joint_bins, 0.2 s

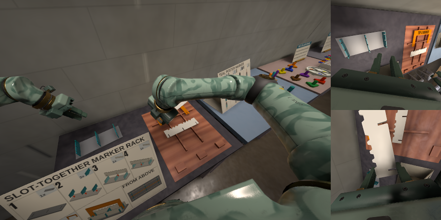R joints 83 32 -82 122 97 -110 3, 435 -76 255, 37 9 -93, -79 -50 -36, 54. L joints 99 52 -106 81 -84 71 -2, 550 271 235, 12 -43 -90, -7 -90 42, 24. Torso joints 396. Base. Camera 125 -21 629, 66 -18 -73, -26 -97 0

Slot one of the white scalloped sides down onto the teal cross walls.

132 115 140 121 120 137 112 104 130 119 141 114 147 146 99 57 128 128 128 128
